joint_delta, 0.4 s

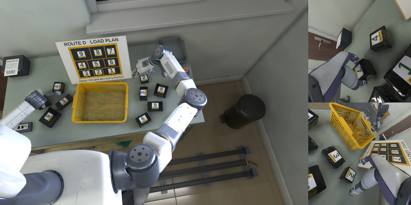R joints 57 45 -66 63 108 -68 -96, 599 -283 84, 17 2 -98, -12 99 0, 93, tips 15 -8 124, 23 99 126, 6 102 125, -10 41 66, -21 39 60. L joints 34 46 -59 98 12 -83 65, 534 337 33, -12 29 -95, -93 -37 0, 55, tips 15 -11 124, 24 -81 125, 7 -81 125, -10 -42 56, -22 -41 51. Torso joints 819. Base. Camera 46 -255 1052, 35 -6 -93, -15 -99 1

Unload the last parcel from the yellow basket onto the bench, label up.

R470475506455497519463474t500516500i500493499m500483500r500500499l500500500 L501502501504503498498505t500504500i500497500m500497500r500500501l500500500 B500500500
